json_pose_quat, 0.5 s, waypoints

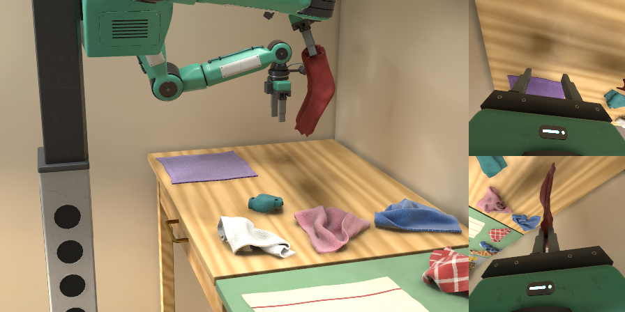R 599 103 546, 30 -21 -93, 50 86 -3, 6. L 573 323 303, 0 0 -100, 0 -100 0, 64. Base. Camera -136 -1748 846, 25 92 -30, 97 -26 0
{"right": {"position": [0.599, 0.103, 0.546], "rotation": [0.177, 0.254, 0.949, -0.061], "gripper": 0.006}, "left": {"position": [0.573, 0.323, 0.303], "rotation": [0.000, 1.000, 0.002, 0.001], "gripper": 0.064}, "base": [0.000, 0.000, 0.000]}

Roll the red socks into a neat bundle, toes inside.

{"right": {"position": [0.598, 0.102, 0.546], "gripper": 0.005}, "left": {"position": [0.573, 0.322, 0.304]}}
